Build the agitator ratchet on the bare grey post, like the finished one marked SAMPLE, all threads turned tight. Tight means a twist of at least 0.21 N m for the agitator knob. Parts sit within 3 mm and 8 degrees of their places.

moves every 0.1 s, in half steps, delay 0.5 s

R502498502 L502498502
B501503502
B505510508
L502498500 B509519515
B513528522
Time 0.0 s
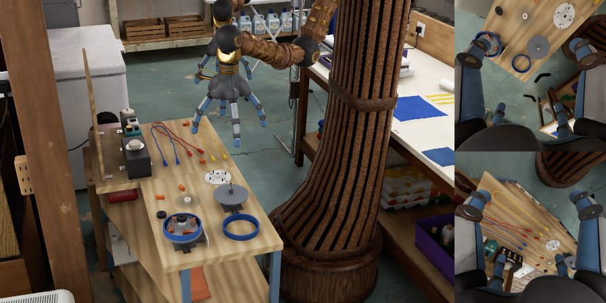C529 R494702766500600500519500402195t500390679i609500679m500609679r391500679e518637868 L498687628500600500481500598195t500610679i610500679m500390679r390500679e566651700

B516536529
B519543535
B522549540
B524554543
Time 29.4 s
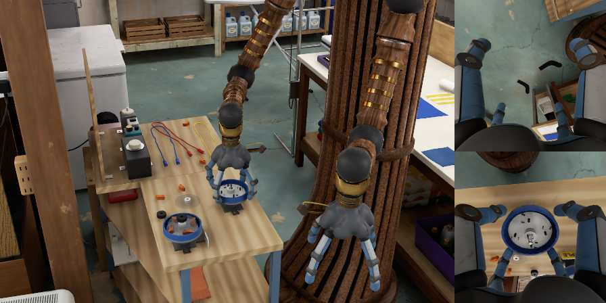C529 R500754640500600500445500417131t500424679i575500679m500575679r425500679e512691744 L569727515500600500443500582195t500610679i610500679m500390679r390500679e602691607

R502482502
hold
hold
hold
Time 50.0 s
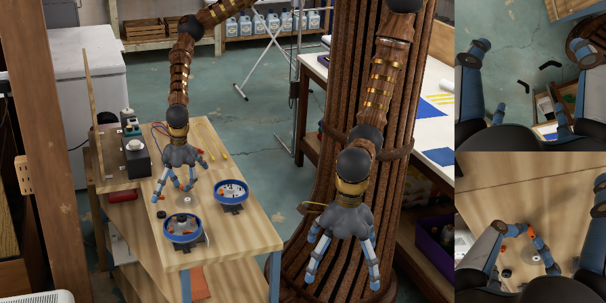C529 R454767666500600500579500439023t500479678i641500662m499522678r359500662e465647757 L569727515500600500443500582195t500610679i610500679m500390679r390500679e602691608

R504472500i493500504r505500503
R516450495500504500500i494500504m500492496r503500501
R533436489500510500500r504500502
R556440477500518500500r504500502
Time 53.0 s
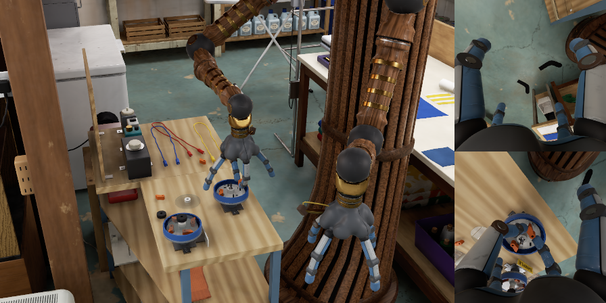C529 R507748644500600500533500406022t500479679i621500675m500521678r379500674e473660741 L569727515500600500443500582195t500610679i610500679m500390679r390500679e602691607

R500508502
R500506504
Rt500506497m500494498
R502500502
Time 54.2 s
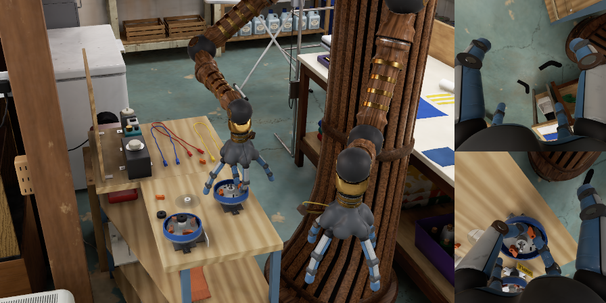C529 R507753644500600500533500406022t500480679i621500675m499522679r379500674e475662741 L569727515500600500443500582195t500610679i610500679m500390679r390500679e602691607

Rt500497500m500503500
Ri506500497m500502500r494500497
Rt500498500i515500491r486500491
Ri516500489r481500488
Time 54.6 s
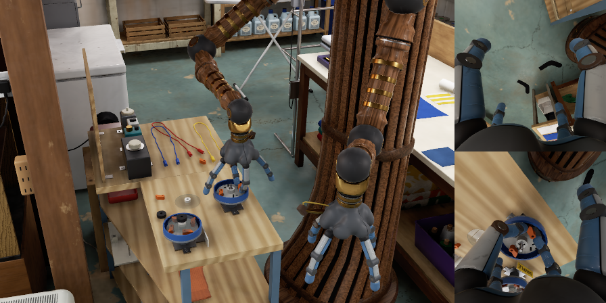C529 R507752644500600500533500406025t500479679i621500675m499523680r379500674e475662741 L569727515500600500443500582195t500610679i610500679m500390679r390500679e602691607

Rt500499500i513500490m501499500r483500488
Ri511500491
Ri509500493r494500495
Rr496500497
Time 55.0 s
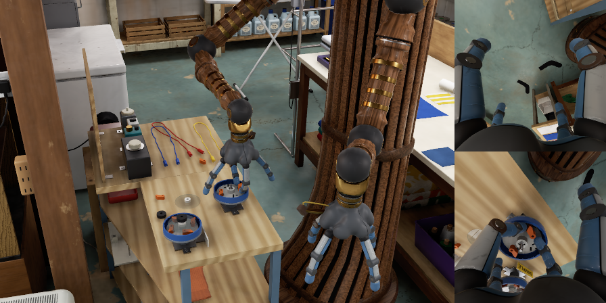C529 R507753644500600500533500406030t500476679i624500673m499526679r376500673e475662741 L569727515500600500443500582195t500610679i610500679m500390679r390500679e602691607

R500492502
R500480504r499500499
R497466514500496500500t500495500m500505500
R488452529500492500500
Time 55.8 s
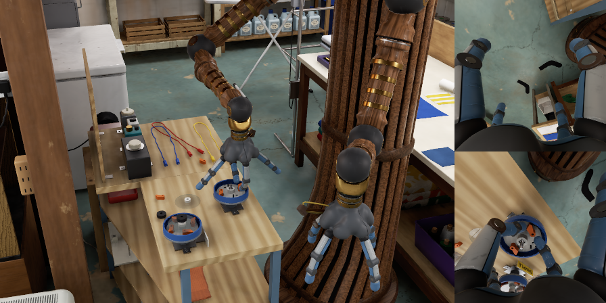C529 R507750644500600500534500406031t500475679i646500658m500525679r355500659e474661741 L569727515500600500443500582195t500610679i610500679m500390679r390500679e602691607

R456518593500472500500
R456518593502472500500r497500497
R456518591502472500500
R456518591502472498500
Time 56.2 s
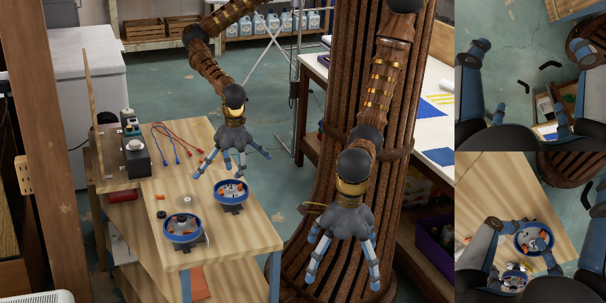C529 R500744657499600500547500412040t500470679i646500658m500530679r357500661e469654752 L569727515500600500443500582195t500610679i610500679m500390679r390500679e602691607

R456518591502472498500
R456518591500472500500
R457518589500472500500r501500501
R459518587500474500500
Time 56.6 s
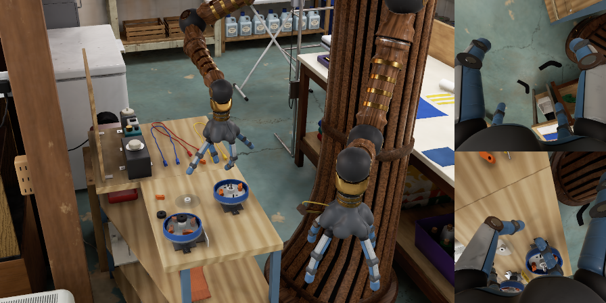C529 R490749677500600500566500425040t500470679i646500658m500530679r354500657e465644770 L569727515500600500443500582195t500610679i610500679m500390679r390500679e602691607

R466518575500478500500
R475520558500482500500
R483520537502488500500
R493520515
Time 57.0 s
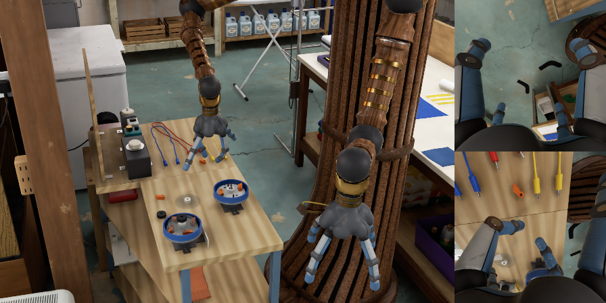C529 R481753697500600500581500441040t500470679i646500658m500530679r353500657e465634786 L569727515500600500443500582195t500610679i610500679m500390679r390500679e602691607

R502514504
hold
hold
R502498500
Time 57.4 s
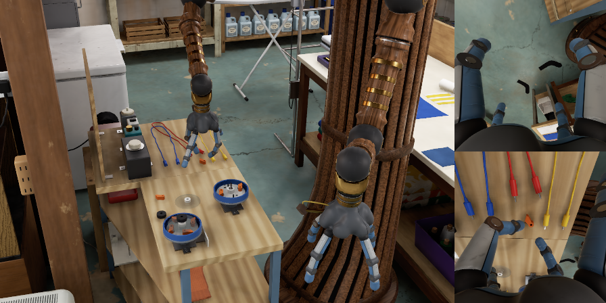C529 R473758713500600499589500455040t500470679i646500658m500530679r354500658e466625796 L569727515500600500443500582195t500610679i610500679m500390679r390500679e602691607

hold
hold
hold
R502498498
hold
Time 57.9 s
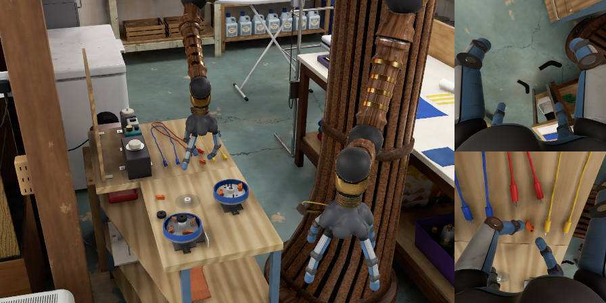C529 R473760714500600500590500456040t500470679i646500658m500530679r354500658e466626796 L568727515500600500443500582195t500610679i610500679m500390679r390500679e602691607

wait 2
R502504498500496500500
R500512498500492500500e506518499
R500520500500492500500e519536508
R500524502500494500500e516532503
R502522502e504520494
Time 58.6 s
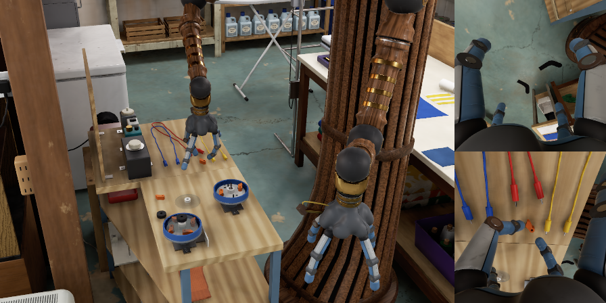C529 R472760713500600500590500456040t500470679i646500658m500530679r354500658e466626796 L569727515500600500443500582195t500610679i610500679m500390679r390500679e602691607

R502514500
R502504500500500502500
hold
R502498500
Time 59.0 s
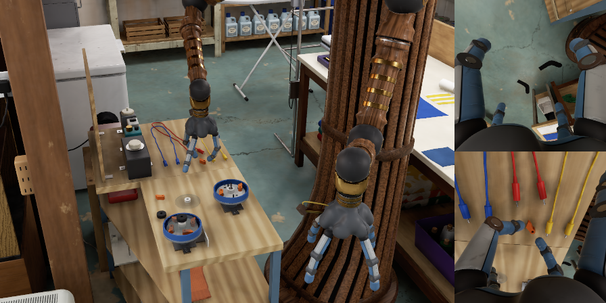C529 R472763713501600500592500460040t500470679i646500658m500530679r354500658e468630796 L568727515500600500443500582195t500610679i610500679m500390679r390500679e602691607

Rt500503500m500496500
Rt500505500m500494500
Rt500505500
Rt500505500m500494499
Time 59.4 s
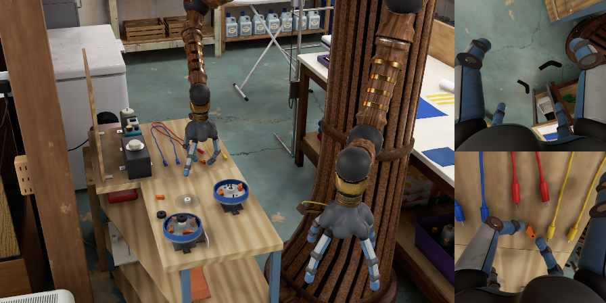C529 R472767713500600500592500461040t500470679i646500658m500530679r354500658e469633796 L568727515500600500443500582195t500610679i610500679m500390679r390500679e602691607

Rt500505500m500494499
Rt500505500m500494500
Rt500505500m500495500
Rt500502498m500497498
Rt500504497i495500504m500493496r506500505
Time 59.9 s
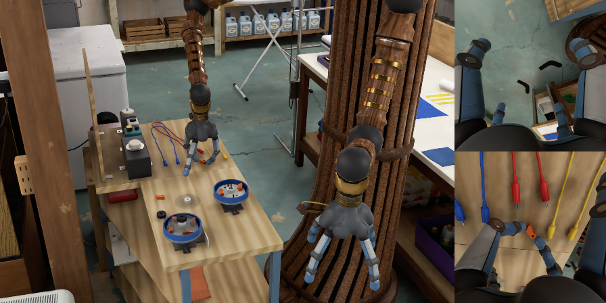C529 R472767713500600500592500461031t500474679i646500658m500525679r354500658e469633796 L569727515500600500443500582195t500610679i610500679m500390679r390500679e602691607

Ri493500506r508500506
Rt500506498i492500506m500492497r508500506
Ri492500506r508500506
Ri492500506m500492496r508500506
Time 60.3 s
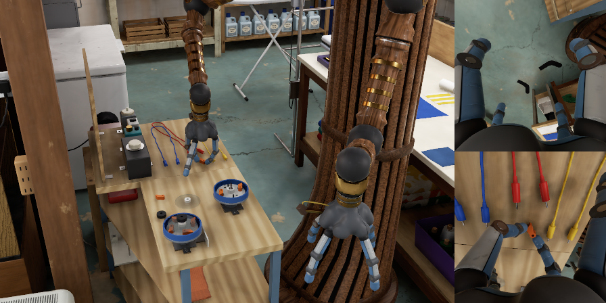C529 R472766713500600500592500461023t500479680i646500658m500521680r354500658e469633796 L569727515500600500443500582195t500610679i610500679m500390679r390500679e602691607

Rt500506497i492500505r508500505
Ri492500505r508500505
R502498500i492500505r508500505
R502488500i492500504r507500504
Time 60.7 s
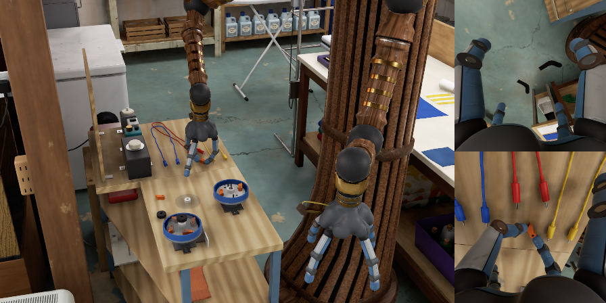C529 R472767713500600500592500461022t500479679i640500663m500520679r362500663e469633796 L569727515500600500443500582195t500610679i610500679m500390679r390500679e602691607

R504474496500504500500
R509460483500516500500
R517452463500532500500
R525460438500552500500
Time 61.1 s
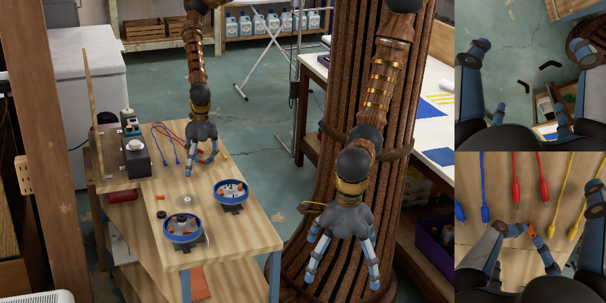C529 R472767713500600500592500461021t500479679i630500670m500520679r371500670e469633796 L569727515500600500443500582195t500610679i610500679m500390679r390500679e602691607

R533470418500568500500i500500501m500491496r501500501
R538474409500576500500
R538474409500578500500
R538474409500578502500
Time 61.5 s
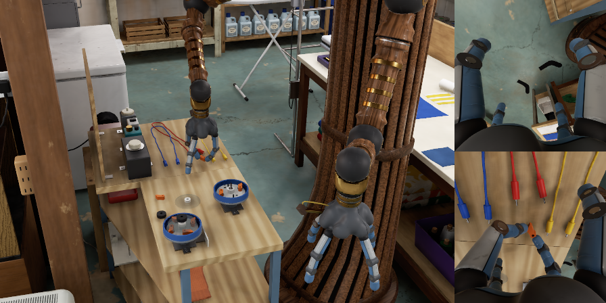C529 R473761711500600500590500456021t500480679i622500674m500520679r378500674e469631797 L568727515500600500443500582195t500610679i610500679m500390679r390500679e602691607

R537474411500578502500
R537476411500578500500
R538476409500578500500
R538474409500578502500
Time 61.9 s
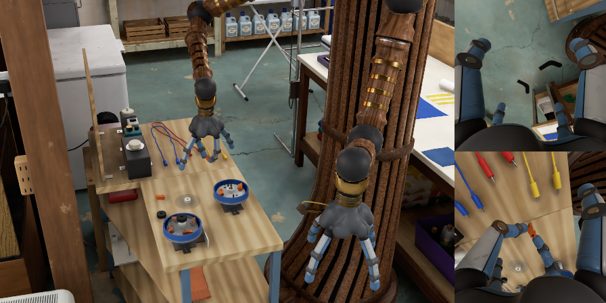C529 R478754697501600500565500424021t500480679i622500674m500520679r378500674e473644791 L569727515500600500443500582195t500610679i610500679m500390679r390500679e602691607

R537474411500576502500
R537474411500576502500e546554405
R537474413500576502500e546546403
R535476419500572502500e546538409
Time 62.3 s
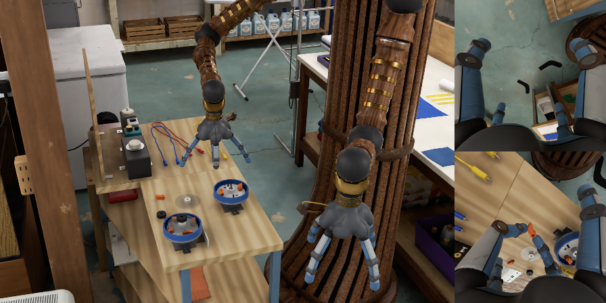C529 R487748674501600500501500400021t500480679i622500675m500520679r379500675e481663778 L569727515500600500443500582195t500610679i610500679m500390679r390500679e602691607

R532482426498566502500e539528417
R525496438498554504500
R520512453498540504500
R512528471498526502500
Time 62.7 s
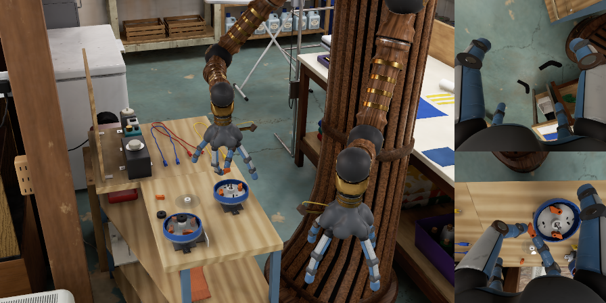C529 R494743656501600500450501413021t500480679i622500675m500520679r379500675e491678758 L569727515500600500443500582195t500610679i610500679m500390679r390500679e602691607

R505538486496512502500
R500534496496504502500
R500522500
hold
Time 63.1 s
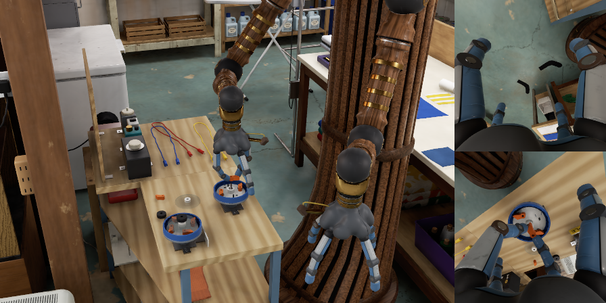C529 R501739637501600501411501455021t500480679i622500675m500520679r379500675e500685740 L569727515500600500443500582195t500610679i610500679m500390679r390500679e602691608

R500502502
hold
hold
hold
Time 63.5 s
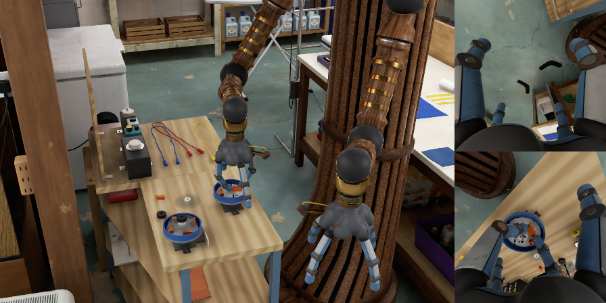C529 R503746632500600501405501468021t500480679i622500675m500520679r379500675e505687736 L569727515500600500443500582195t500610679i610500679m500390679r390500679e602691608

hold
R500498504
R500498506
R500498506
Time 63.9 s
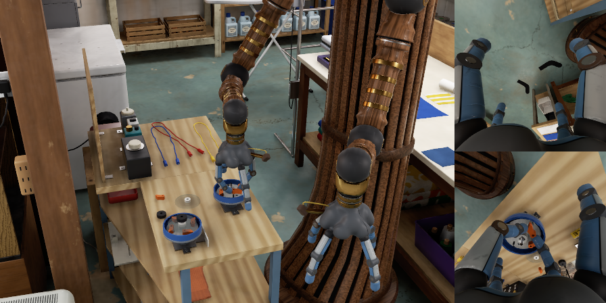C529 R503748632500600500405500467021t500480679i622500675m500520679r379500675e506687736 L569727515500600500443500582195t500610679i610500679m500390679r390500679e602691607

hold
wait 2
R500500504500502500500
R498504506
R500506506500502500500
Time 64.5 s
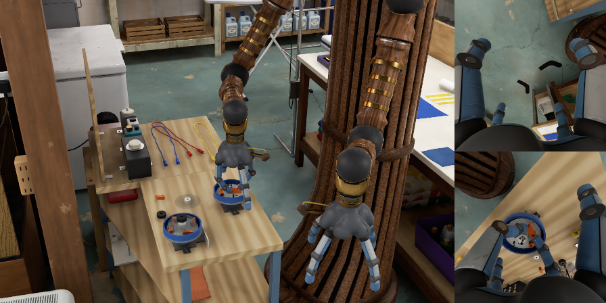C529 R503748633500600500405500467021t500480679i622500675m500520679r379500675e506688737 L569727515500600500443500582195t500610679i610500679m500390679r390500679e602691607

R500508504
R500510504e494496498
R502510504
R502508502
R502510502
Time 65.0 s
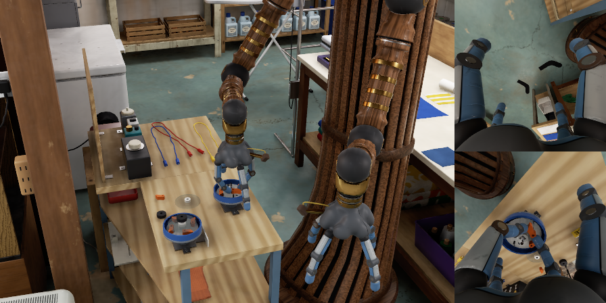C529 R502748633500600500405500468021t500480679i622500675m500520679r379500675e506688737 L569727515500600500443500582195t500610679i610500679m500390679r390500679e602691607

R500510502
R500506502t500500501i501500499m500499500r498500499
Ri505500497m500501501r495500497
Ri506500496m501500500r494500496
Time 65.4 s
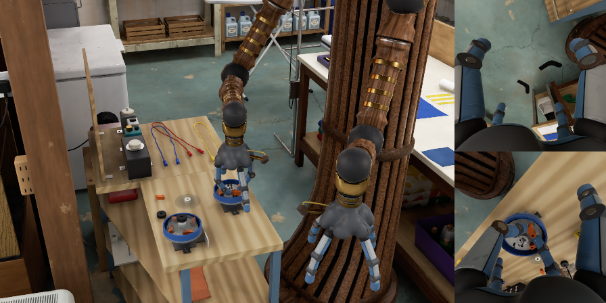C529 R503750633500600500405500469021t500480679i622500675m500520679r379500675e506688737 L569727515500600500443500582195t500610679i610500679m500390679r390500679e602691607

Rt500502499m501498499
Ri501500499m501497499r499500499
Rt500503499i498500501m501496499r502500501
R502496502i496500502m501496498r504500502
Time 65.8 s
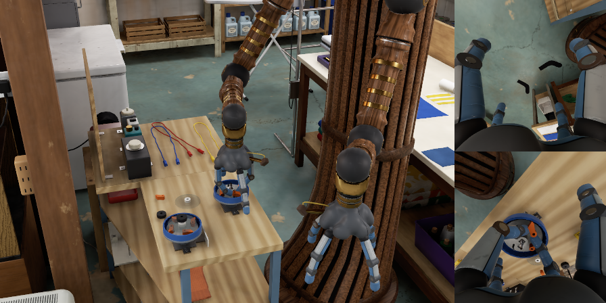C529 R502752633500600500405500469010t500484677i622500674m499514676r378500674e506688737 L569727515500600500443500582195t500610679i610500679m500390679r390500679e602691607

R502494502i496500503r504500503
R502494502500496500500m501496498r503500502
R502494504500492500500i498500502r503500502
R500496504500490500500t500502499i498500501
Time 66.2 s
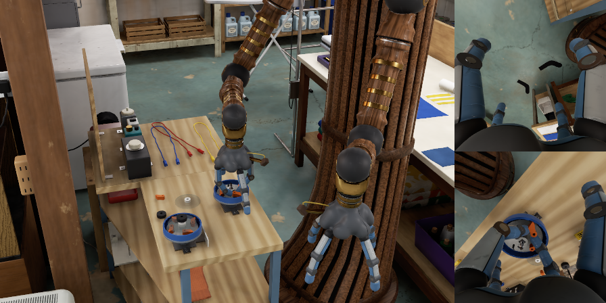C529 R502752633500600500405500469010t500485677i627500671m499514677r373500671e506688737 L569727515500600500443500582195t500610679i610500679m500390679r390500679e602691607

R498498504500488500500
R498498504500486500500t500501500i501500499m501499500r499500499
R498500504498486500500t500499500i505500497m501500500r495500497
R498500504498488500500i507500496r493500496
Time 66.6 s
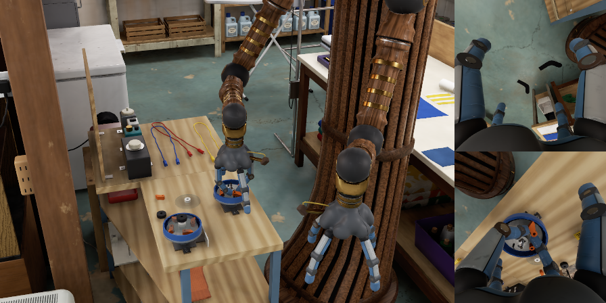C529 R502751633500600500406500467009t500486677i623500674m499514677r377500674e506688737 L569727515500600500443500582195t500610679i610500679m500390679r390500679e602691607

R500502504500492500500i507500496r493500496
R500504502500496500500i505500497r495500497
R500508502500498500500t500501500i503500498r496500498
R500508504m500499500r498500499
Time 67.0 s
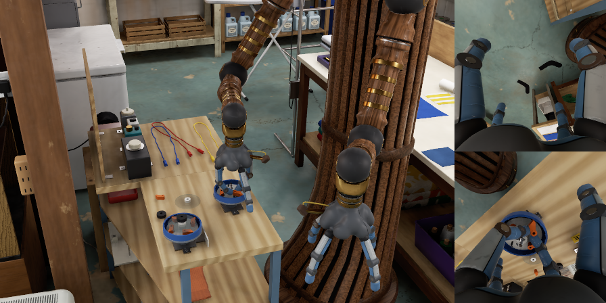C529 R502751634500600500410500457006t500487677i622500674m499513677r378500674e504687738 L569727515500600500443500582195t500610679i610500679m500390679r390500679e602691607

R500498502m500498499r501500500
R500498502i499500501r502500501
Ri498500501r502500501
Rr501500501
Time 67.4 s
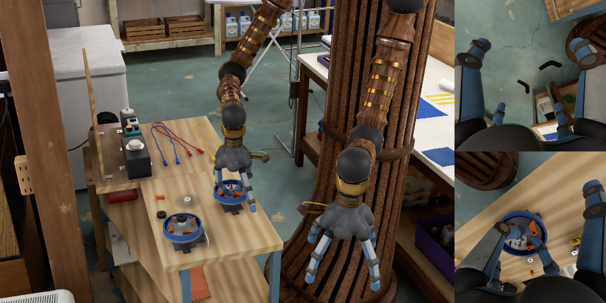C529 R502752634500600500412500453007t500486677i629500670m500513677r371500670e503686738 L569727515500600500443500582195t500610679i610500679m500390679r390500679e602691607

Ri498500501
hold
Rt500499500i503500499m501501500r498500499
Rt500494501i510500493m501506501r490500494
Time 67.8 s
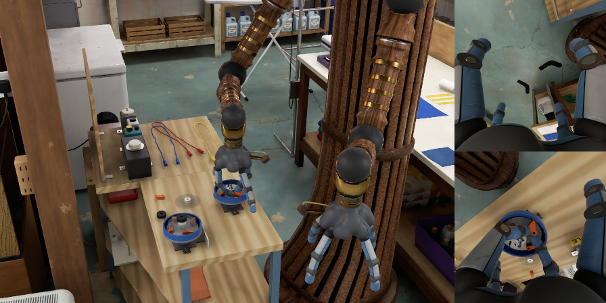C529 R502752634500600500412500452006t500487677i630500670m499512676r371500670e503686738 L569727515500600500443500582195t500610679i610500679m500390679r390500679e602691607

Rt500489502i515500489m501511502r485500489
Rt500489502i514500489m500512502r487500490
Rr495500495
Rm500504501r495500496
Rr495500496
Ri501500499r495500496
hold
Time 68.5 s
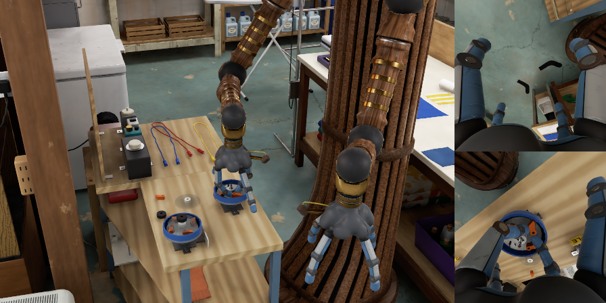C529 R502752634500600500412500452011t500484677i634500667m500515677r365500667e503686738 L569727515500600500443500582195t500610679i610500679m500390679r390500679e602691607

Rr499500499
Rr499500499
hold
hold
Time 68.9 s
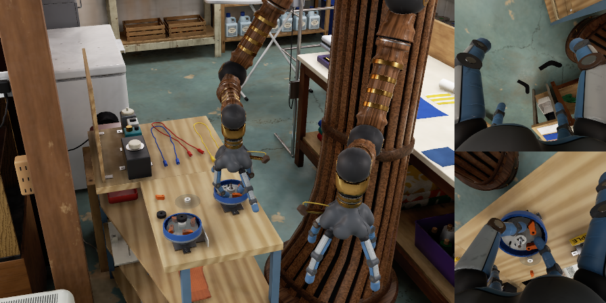C529 R502752634500600500412500452031t500475679i645500658m500525679r358500661e503686738 L569727515500600500443500582195t500610679i610500679m500390679r390500679e602691607

R500490504
R500478504
R500460504
R498440504t500499500m500501500
R473448510t500495500m500504500e472482498
R442472517500502500500e467480507
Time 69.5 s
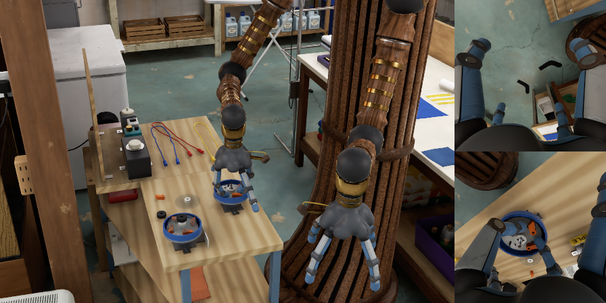C529 R502752634500600500412500452031t500475679i646500657m500525679r356500659e503686738 L569727515500600500443500582195t500610679i610500679m500390679r390500679e602691607

R420498523500504500500t500497500e473482514
R412516525500504498500m500502500e477484516
R409524527500504498500e479486514
R409526527500504500500e477484512
